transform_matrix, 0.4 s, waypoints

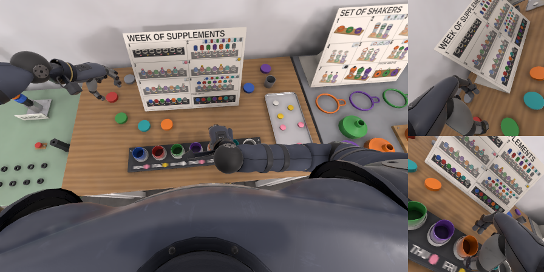R 305 -64 67, 0 0 -100, 100 -4 0, 56, tips 15 10 125, 24 82 125, 7 82 125, -10 41 59, -22 39 53. L 520 300 153, 0 0 -100, -77 64 0, 58, tips 15 -10 124, 24 -83 126, 6 -83 125, -10 -40 66, -21 -39 60. Base. Head -6 69. Camera 106 -5 675, 36 -4 -93, -10 -100 0
right matrix: 0.040 0.999 0.000 0.305 0.999 -0.040 0.000 -0.064 0.000 0.000 -1.000 0.067; gripper: 0.056; thumb: 0.015 0.010 0.125; index: 0.024 0.082 0.125; middle: 0.007 0.082 0.125; ring: -0.010 0.041 0.059; little: -0.022 0.039 0.053
left matrix: -0.644 -0.765 -0.002 0.520 -0.765 0.644 -0.002 0.300 0.002 0.000 -1.000 0.153; gripper: 0.058; thumb: 0.015 -0.010 0.124; index: 0.024 -0.083 0.126; middle: 0.006 -0.083 0.125; ring: -0.010 -0.040 0.066; little: -0.021 -0.039 0.060
base: 0.000 0.000 0.000
head: -0.099 1.200

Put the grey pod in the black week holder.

right matrix: 0.007 1.000 0.001 0.354 1.000 -0.007 -0.002 -0.114 -0.002 0.001 -1.000 0.100; gripper: 0.058; thumb: 0.015 0.009 0.125; middle: 0.007 0.083 0.125; ring: -0.010 0.040 0.065; little: -0.021 0.039 0.058
left little: -0.021 -0.040 0.059
head: -0.098 1.199
